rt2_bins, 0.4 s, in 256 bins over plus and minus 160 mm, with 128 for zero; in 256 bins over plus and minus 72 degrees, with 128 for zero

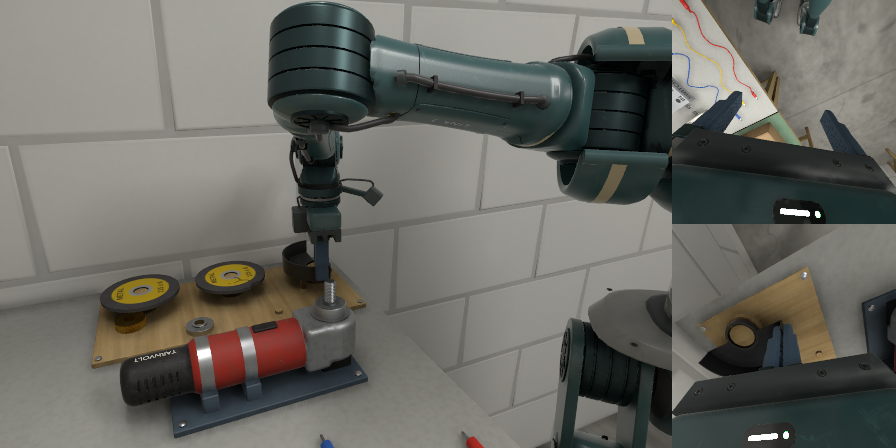R -22 -571 41, 0 1 -100, 87 49 0, 2. L 337 25 338, 0 0 -100, 1 100 0, 110. Base. Camera 598 -338 363, -89 -30 -34, -32 95 0

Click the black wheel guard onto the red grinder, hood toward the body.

0 129 128 162 128 128 128 255 128 128 128 128 128 128 0 128 128 128
